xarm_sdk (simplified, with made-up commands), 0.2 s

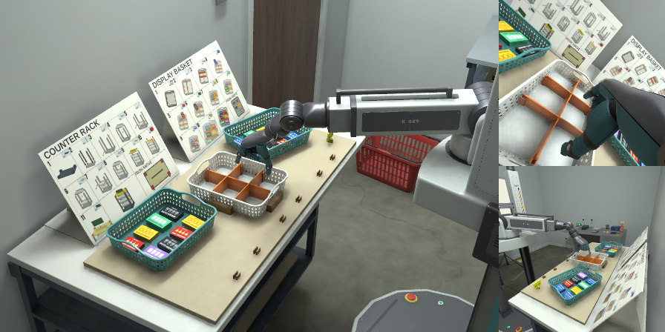R 584 335 115, 1 2 -100, 99 17 1, 61, tips 15 -6 123, 18 102 119, 6 38 92, -9 31 78, -19 33 70. Base. Camera -383 1494 1139, 53 -63 -56, -76 -65 1
arm.set_servo_cartesian([583.6, 334.7, 115.1, 179.4, -0.9, 99.9])
arm.set_gripper_position(560)
arm.move_thumb(15.3, -6.5, 122.7)
arm.move_index(17.7, 101.6, 119.4)
arm.move_middle(5.6, 38.2, 91.6)
arm.move_ring(-8.7, 31.1, 78.4)
arm.move_little(-18.6, 32.5, 70.2)
base.move(0.0, 0.0, 0.0)

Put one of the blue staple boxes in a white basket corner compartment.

arm.set_servo_cartesian([583.8, 334.4, 115.1, 179.4, -0.9, 99.9])
arm.set_gripper_position(590)
arm.move_thumb(15.2, -9.1, 122.0)
arm.move_index(16.3, 103.5, 118.4)
arm.move_middle(6.3, 36.1, 86.5)
arm.move_ring(-8.7, 31.1, 78.2)
arm.move_little(-18.3, 32.7, 70.5)
base.move(0.0, 0.1, 0.0)
